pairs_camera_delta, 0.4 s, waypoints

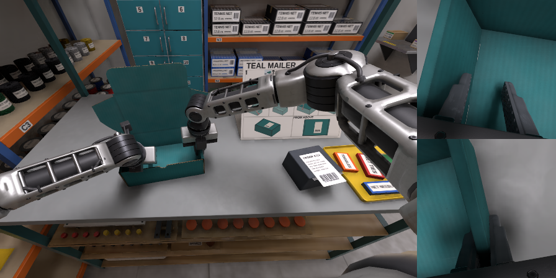R -33 45 614, -3 60 80, 98 -14 14, 9. L -227 73 582, -17 23 96, 98 -5 19, 38. Base. Head -15 45. Camera 500, 0 -71 -71

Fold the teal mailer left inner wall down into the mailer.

R: position x=+8 y=-2 z=+3 rotation rx=+0.1 ry=+0.1 rz=-0.3 grip=-9 | L: position x=-15 y=+25 z=+24 rotation rx=-1.1 ry=-1.8 rz=-0.2 grip=+2 | base forward=+0 left=+0 turn_left=+0.0
